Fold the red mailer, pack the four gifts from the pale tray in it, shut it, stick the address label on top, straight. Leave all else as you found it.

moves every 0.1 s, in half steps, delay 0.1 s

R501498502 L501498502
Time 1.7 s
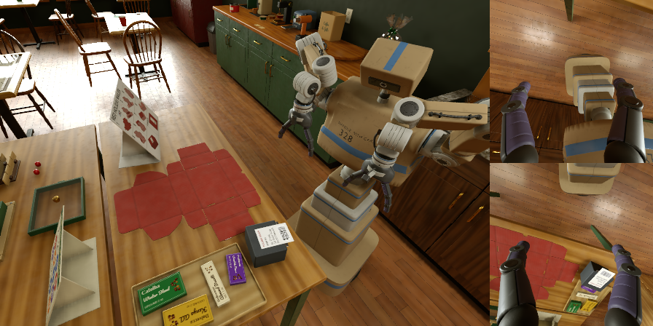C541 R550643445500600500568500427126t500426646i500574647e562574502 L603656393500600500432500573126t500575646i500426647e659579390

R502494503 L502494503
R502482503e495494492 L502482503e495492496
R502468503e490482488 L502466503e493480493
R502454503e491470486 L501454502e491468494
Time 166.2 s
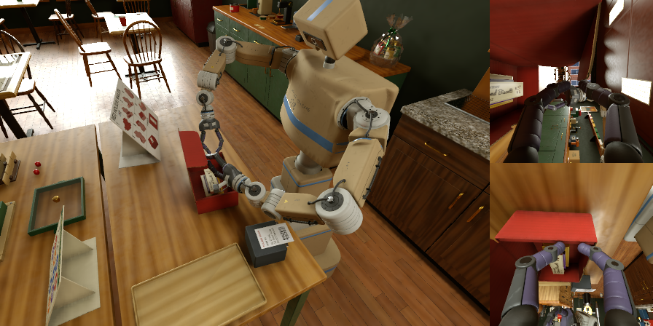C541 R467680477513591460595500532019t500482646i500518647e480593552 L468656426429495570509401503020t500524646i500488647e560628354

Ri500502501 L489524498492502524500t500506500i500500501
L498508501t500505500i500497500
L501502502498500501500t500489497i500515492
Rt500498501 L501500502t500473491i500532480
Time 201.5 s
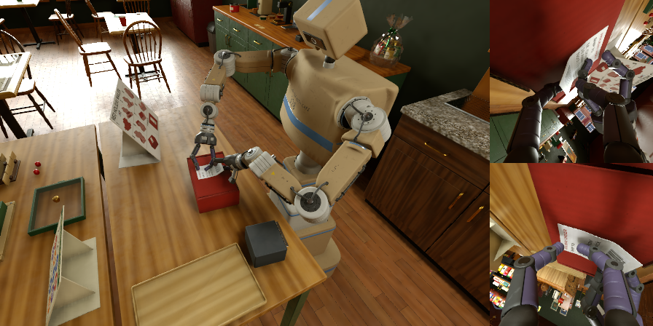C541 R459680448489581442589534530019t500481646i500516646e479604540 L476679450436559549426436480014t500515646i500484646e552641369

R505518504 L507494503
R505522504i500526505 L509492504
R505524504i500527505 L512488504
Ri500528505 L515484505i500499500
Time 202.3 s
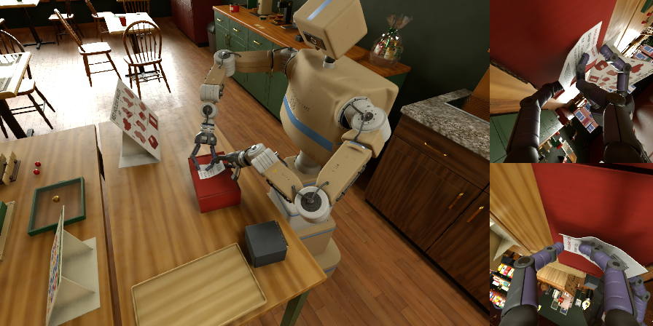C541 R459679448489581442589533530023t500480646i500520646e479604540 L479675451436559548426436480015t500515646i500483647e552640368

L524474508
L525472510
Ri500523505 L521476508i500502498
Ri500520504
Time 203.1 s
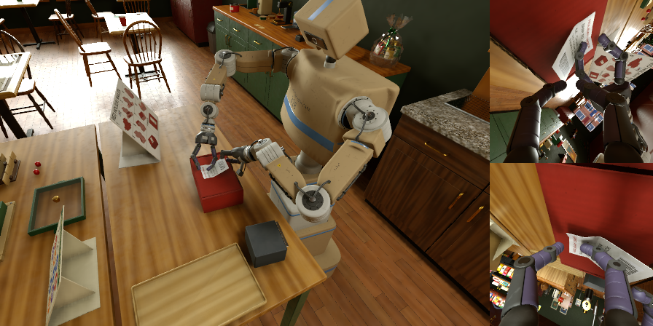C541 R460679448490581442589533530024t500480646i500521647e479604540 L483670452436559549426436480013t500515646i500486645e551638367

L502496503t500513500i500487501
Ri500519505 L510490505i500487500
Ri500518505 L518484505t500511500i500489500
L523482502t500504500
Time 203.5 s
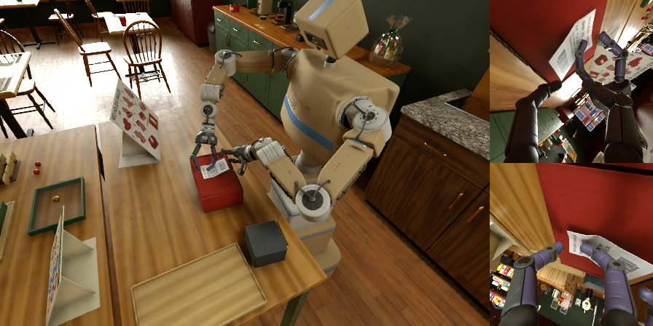C541 R460679448490581442589533530024t500480646i500521647e479604540 L485669453436559549426436480036t500527646i500474646e551637367

L527482483502504503500
Ri500517505 L532484449509512511500
R496524505 L533484422513518517500
R496520505i500516506 L531482411515518519500
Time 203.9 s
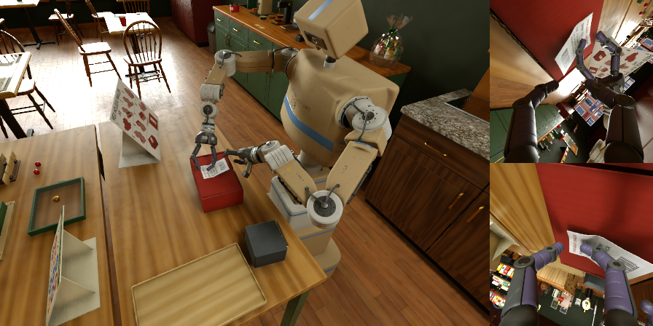C541 R460679448490581442589533530024t500480646i500521647e479604540 L491666444436552556429432482039t500529646i500473647e564637357

R496516505 L527480412512516519500
R496514505 L523480414510512515500
Ri500515504 L521482413509510514500
R498516504i500514503 L520482412508510512500
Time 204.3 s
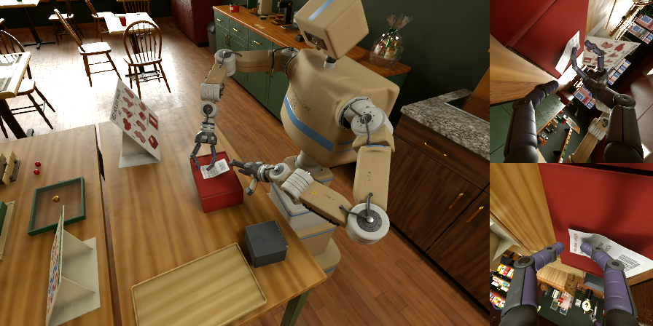C541 R460679448490581442589533530025t500480646i500522649e479603540 L496662426436541565435426483039t500529646i500473647e585631346

Ri500513503 L520482412506510513500
Ri500512503 L518484413506510513500
Ri500511503 L515486431504508510500
Ri500510502 L509492466
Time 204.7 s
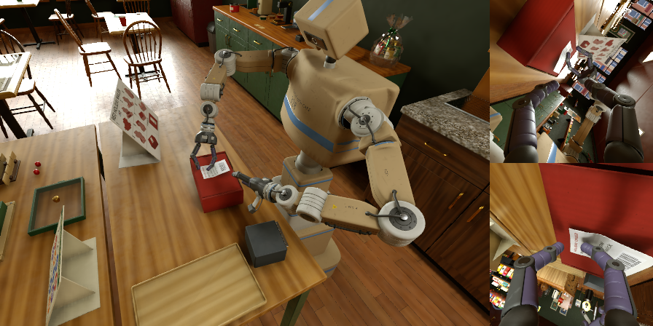C541 R460679448489581442589533530025t500480646i500522648e479603540 L500659408438534571440422484039t500529646i500473647e596623342

L503496493501500502500
Ri500509502
hold
Ri500508503
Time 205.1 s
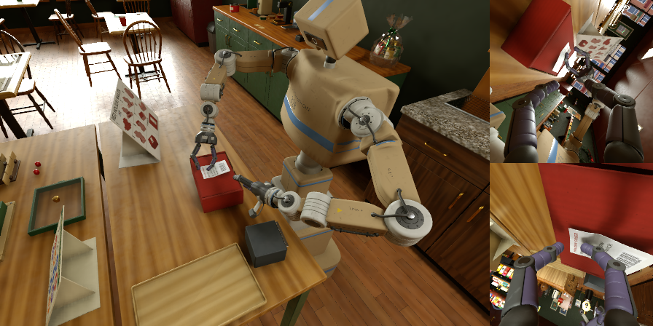C541 R460679448490581442589533531025t500480646i500522647e479603540 L500658407438533571440421484039t500529646i500473647e597622342

Ri500507503
hold
Ri500507503 L499500506
Ri500507503
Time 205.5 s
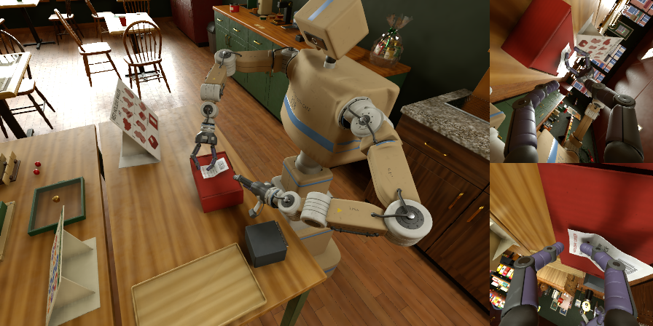C541 R460679448489581442589533531024t500480646i500521647e479603540 L500659407438533571440421484039t500529646i500473647e597622342

Ri500506503
hold
hold
Ri500506502
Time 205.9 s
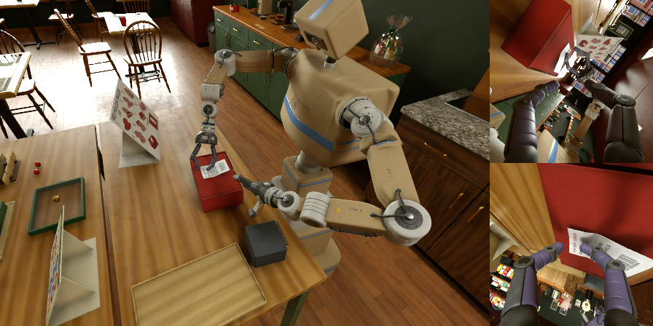C541 R460679448490581442589533531024t500480646i500521647e479603540 L500659408438533571440421484039t500529646i500473647e597622342

R496510505i500505502
R496506505
R496500505
R496496505i500504502
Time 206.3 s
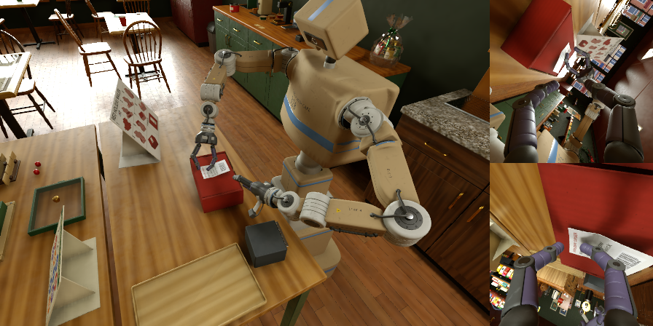C541 R460679448489581443589533531025t500480646i500522647e479603540 L500659408438533571440421484039t500529646i500473647e597622342

R499488506i500503502
R500480504i500501501
R522476505i500498499
R555486512500498500500i500495498
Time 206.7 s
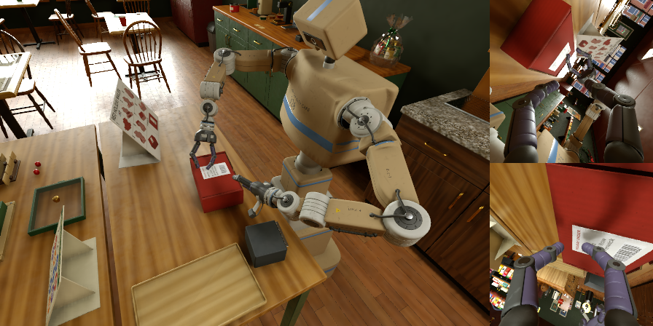C541 R460676449489581443589534530027t500480646i500524649e479601541 L500659408438533571440421484039t500529646i500473647e597622342

R560494516500496500500
R534498512i500497499
R510498505
hold
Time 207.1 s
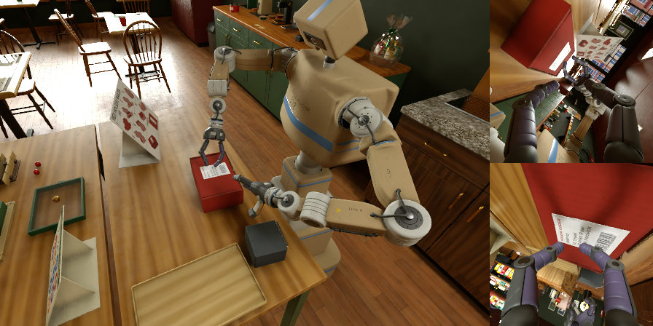C541 R468675451489581443589534532023t500480646i500520647e479601544 L500659408438533571440421484039t500529646i500473647e597622342

hold
R508500502505500490500t500490500i500509499
R517504504508500479500
R521504503509500473500t500493500i500508500 L501498502
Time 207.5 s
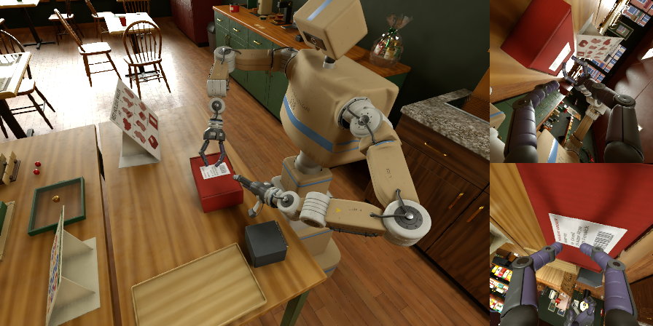C541 R470676451495584445591526533035t500473646i500525646e479601542 L500659408438533571440421484039t500529646i500473647e597622342

R521506503511500472500t500498500
R519506504511500472500e502496470
R519506504509500473500e503494472
R512506504505500482500e500500478
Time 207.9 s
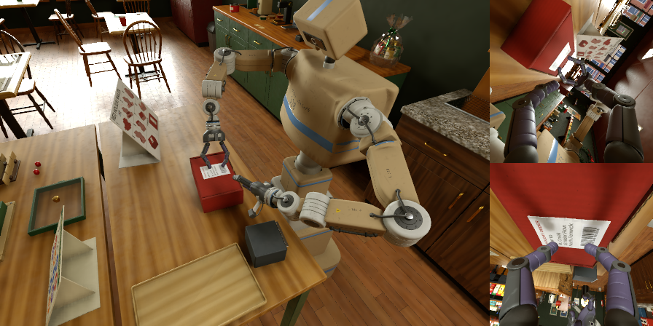C541 R474678451512586451594506534041t500471646i500528647e479600537 L500659408438533571440421484039t500529646i500473647e597622342

R507510503e501508487
R502516503e499514491
R501518502
R501520502
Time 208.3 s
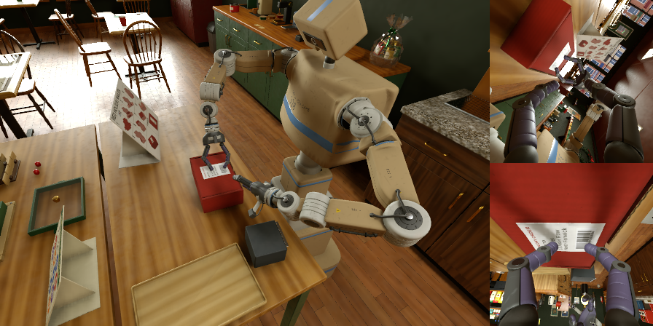C541 R475681451515586452594502534041t500471646i500529647e479602536 L500659408438533571440421484039t500529646i500473647e597622342

R502520503
R502520503
R502520503
Rt500499501
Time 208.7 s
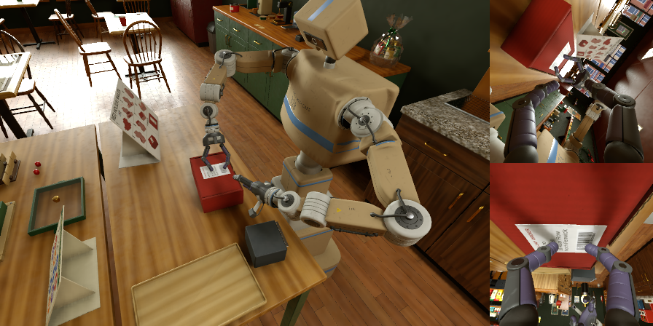C541 R475681451515586451594503534041t500472645i500529646e479603536 L500659408438533571440421484039t500529646i500473647e597623342

R503518505t500501500i500497500
R503506505t500505499i500491499
R506492501t500508498i500486497
R512488481t500509498i500486497
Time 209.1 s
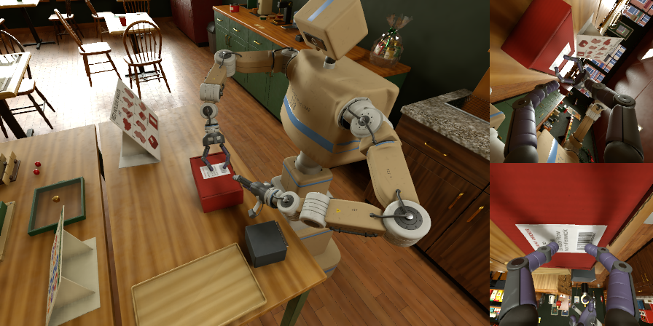C541 R475681451515586452594502534031t500476645i500523645e479602536 L500659407438533571440421484039t500529646i500473647e597623342

R517486463t500495502i500506502
R515500471t500492502
R508512490
R504518502
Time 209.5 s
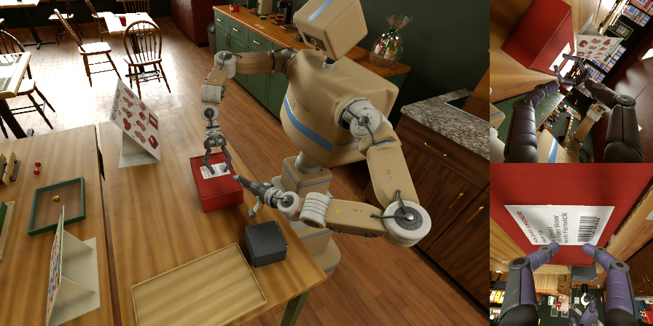C541 R477681445515586452594503534038t500472646i500527646e480603530 L500659407438533571440421484039t500529646i500473647e597622342

R500520504
R500520504
Rt500498501i500502501
hold
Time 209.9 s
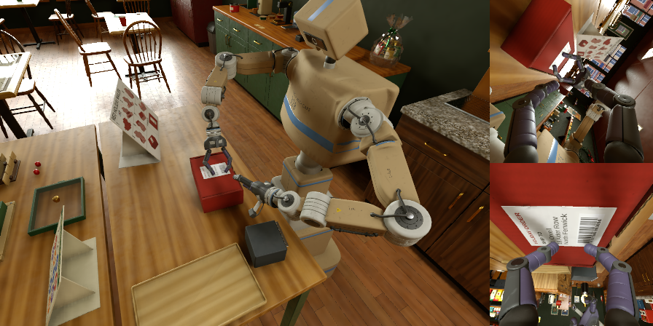C541 R477681445515586451594503534039t500473645i500528645e480603530 L500659408438533571440421484039t500529646i500473647e597623342

R502516506t500497502i500502502
R503504505
R501492513t500496502i500502502
R486488549
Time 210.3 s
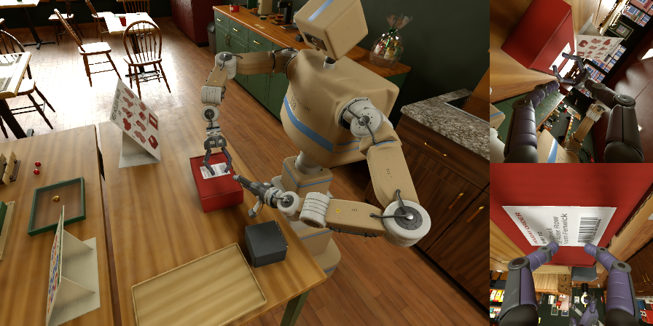C541 R477681446515586452594503534041t500471646i500528647e480603531 L500659407438533571440421484039t500529646i500473647e597623342

R473488581
R481500567t500501499i500500499
R495514529i500499499
R502520503
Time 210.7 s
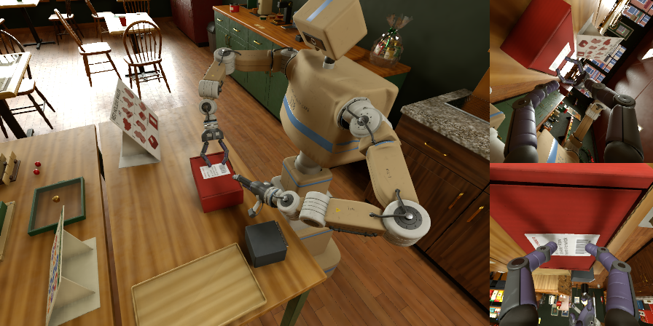C541 R473681457515586452594503534042t500470646i500529647e479602541 L500659408438533571440421484039t500529646i500473647e597622342

R503520501
R501520502
hold
Ri500498501
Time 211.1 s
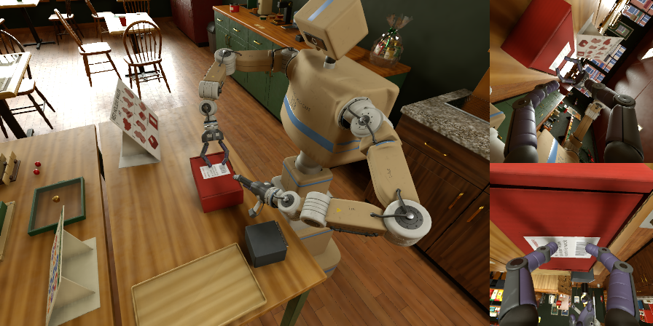C541 R473681457515586451594503534043t500471645i500530646e479603541 L500659408438533571440421484039t500529646i500473647e597623342

Rt500500501
Ri500497502
R504520502
Rt500499502i500496502
hold
R504518502i500496502
R504508500i500495501
R499496498
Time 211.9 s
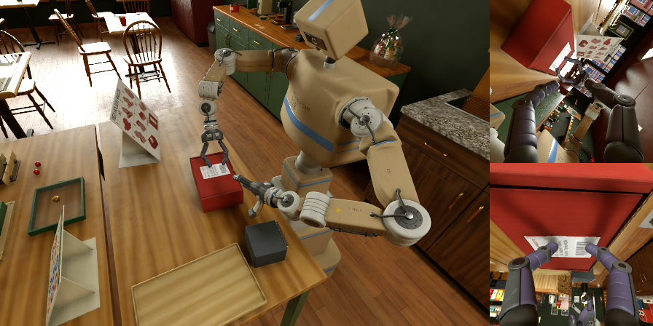C541 R473681457515586452594503534042t500471647i500529647e479602541 L500659408438533571440421484039t500529646i500473647e597623342

R477490491
R459488484
R468498487t500499499i500501499
R486510497i500503499
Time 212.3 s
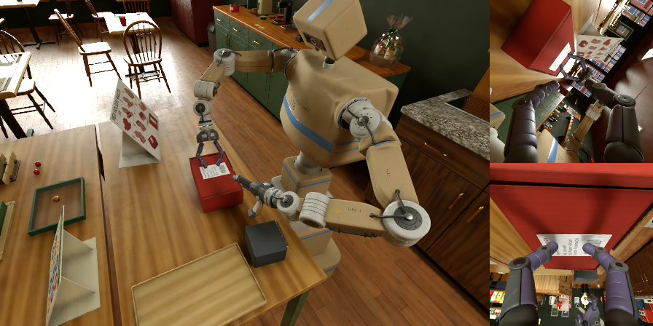C541 R466680454515586452594502534038t500471647i500526647e479602536 L500659407438533571440421484039t500529646i500473647e597622342

R499516503
R502518503
hold
Ri500502501
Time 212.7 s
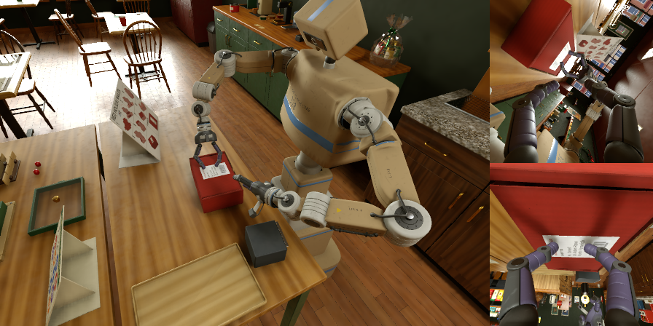C541 R466681454515586451594503534039t500472645i500528646e479603536 L500659408438533571440421484039t500529646i500473647e597622342

R503516505
R503514505t500498501
R503504505i500502502
R504492502
R511488484t500497502
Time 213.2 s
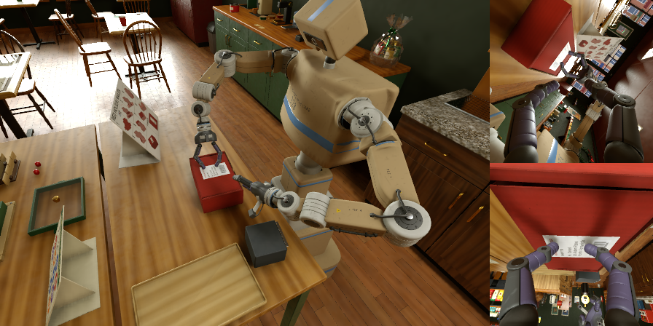C541 R466681454515586452594503534039t500472646i500528646e479602535 L500659407438533571440421484039t500529646i500473647e597623342

R518488465t500499501
R517500470i500500499
R508512490t500501499i500499499
R501518502t500501499
